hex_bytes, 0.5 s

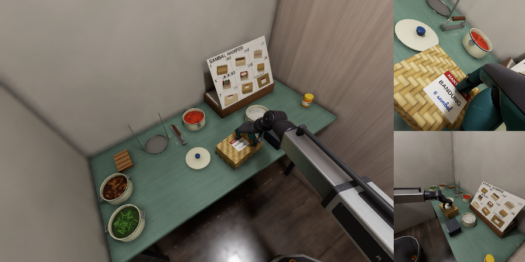R 165 743 519, 6 100 -5, -76 8 65, 71, tips 15 6 122, 24 89 123, 6 95 123, -9 31 78, -18 32 70. Base. Camera 847, -8 77 63, 99 11 0

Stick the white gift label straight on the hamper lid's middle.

7F38277887C48078B490A8028778017FF74B80280072E7FF800800800800800800800800800
